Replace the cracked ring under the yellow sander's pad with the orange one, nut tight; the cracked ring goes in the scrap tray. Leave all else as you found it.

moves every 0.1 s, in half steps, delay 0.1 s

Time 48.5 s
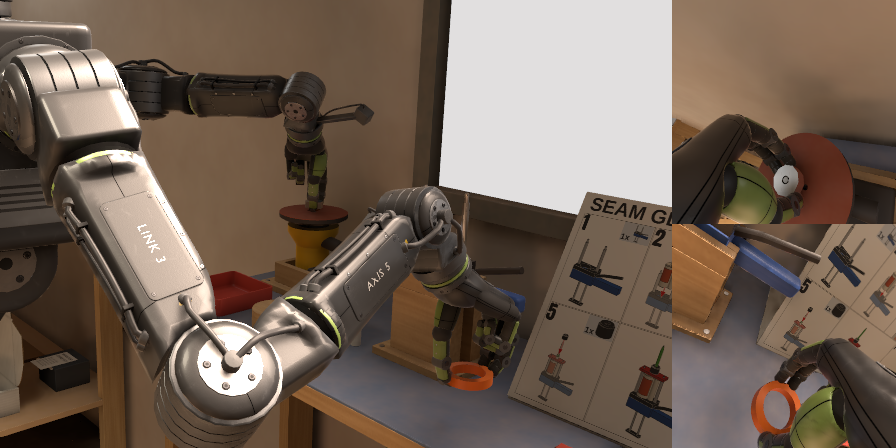C514 R541596467500600500587500549050t515512624i524576625m506578626r490543556l478542551e476571397 L492575596501600500504500400023t515473624i523435625m506434625r490459557l478459552e415528592

L496498499500404502500t501490498i500504499m500505498e572460431
L496496499500444500500t500498500i500501500m500501500l500501500
L496496499500482500500t500502500i500498500m500499500r500501501l500501501e514484483
Lt500504500i500496500m500497500
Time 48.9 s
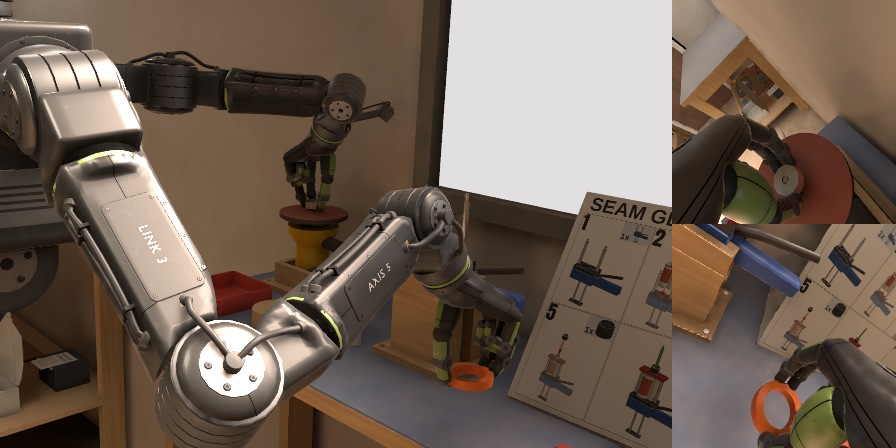C514 R541596467500600500587500549050t515512624i524576625m506578626r490543556l478542551e476571397 L492575595500600500556500417025t514474624i524434625m506433626r490458556l478459551e429523579

L496498501500514500500t501507500i500493500m500493500r500501502
L498498500500554500500i500493500m500493500r500501504l500500503e464490539
L498498501500588500500i500496500r500501504l501501503
L496498501500604500500t500501500r500500506e428480567
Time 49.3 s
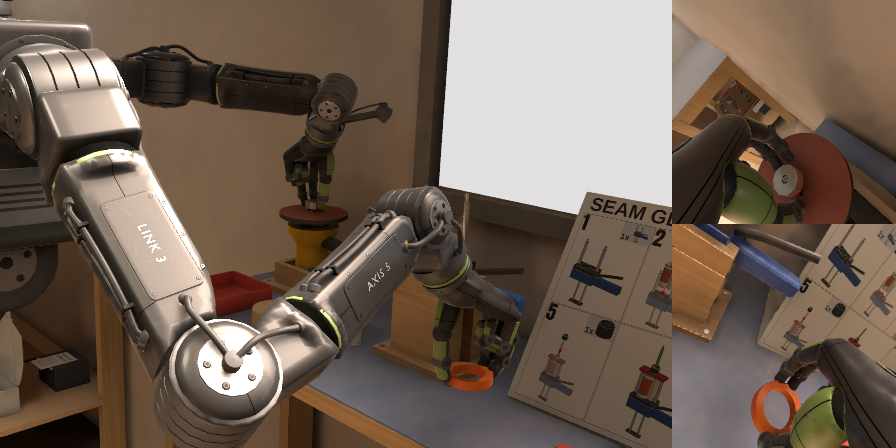C514 R541596467500600500587500549050t515512624i524576625m506578626r490543556l478542551e476570397 L492574595500600500532501405038t515480624i524427625m506426626r490460559l478460553e426521583

L496500501498608500500l501502503
L496496499500608500500l501501503
L498496500500608500500r500500502
L498498500500608500500r500500502l500500502
